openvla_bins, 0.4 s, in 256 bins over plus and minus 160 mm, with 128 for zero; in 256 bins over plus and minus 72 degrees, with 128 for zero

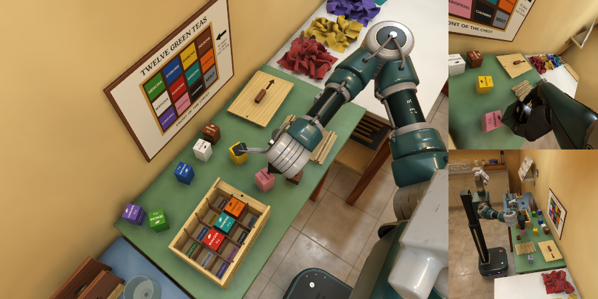R 146 20 837, 8 51 86, 16 -86 49, 25, tips 15 18 124, 15 72 125, 7 45 63, -10 43 56, -22 42 51. Base. Camera 887, -9 -52 -85

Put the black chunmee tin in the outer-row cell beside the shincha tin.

78 198 89 130 141 148 25 128 128 128 128 128 128 128 128 128 128 128 128 128 128 128 128 128 128
